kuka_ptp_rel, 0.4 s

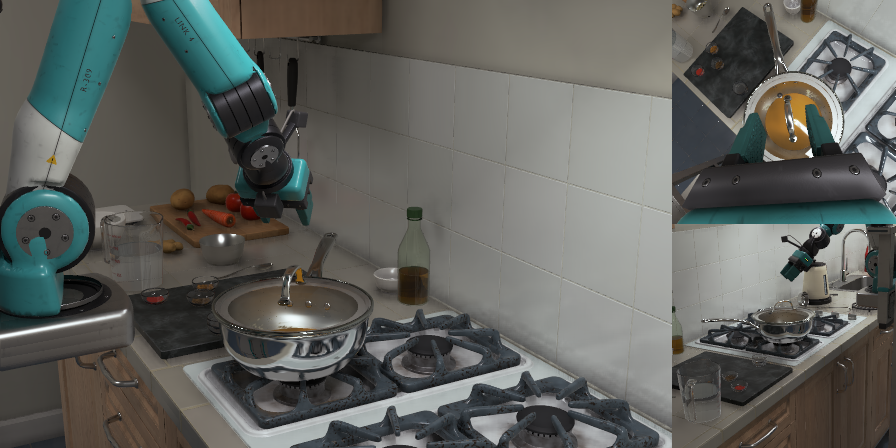R joints 13 12 144 -39 -2 126, 585 -15 1208, 48 53 -70, 74 -67 0, 50. Torso joints 860. Camera 50 -1194 1552, 45 85 -27, 89 -47 -1

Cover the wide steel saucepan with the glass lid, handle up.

PTP_REL {A1 0.52, A2 -1.88, A3 -0.27, A4 -0.22, A5 1.96, A6 0.99}
